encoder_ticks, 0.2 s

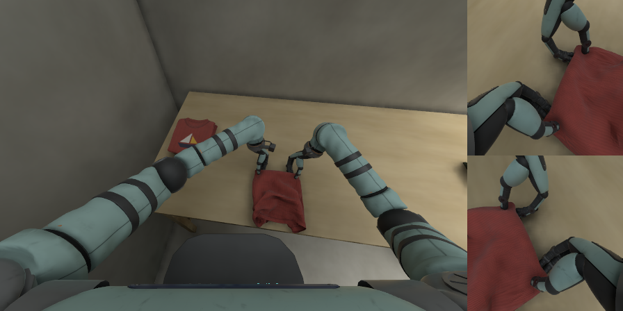R joints 27 39 -18 97 102 -121 58, 403 -237 23, -64 9 -77, 74 36 -57, 16, tips 13 24 104, 18 54 105, 3 51 106. L joints 62 0 -49 57 89 -102 58, 421 -109 23, -64 9 -77, -61 54 57, 15, tips 13 -24 105, 18 -51 106, 3 -51 105. Torso joints 263. Base. Head 0 50. Camera 121 -1 579, 56 0 -83, 0 -100 0
2358,2493,1840,3149,3212,673,2708,16,13,24,104,18,54,105,3,51,106,2756,2046,1496,2697,3063,890,2706,15,13,-24,105,18,-51,106,3,-51,105,263,0,0,2048,2048,2618

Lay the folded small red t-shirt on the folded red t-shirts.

2351,2494,1839,3156,3210,676,2709,8,13,28,104,18,50,105,3,45,106,2751,2048,1493,2705,3061,890,2709,6,13,-28,105,18,-45,106,3,-46,105,263,0,0,2048,2048,2617
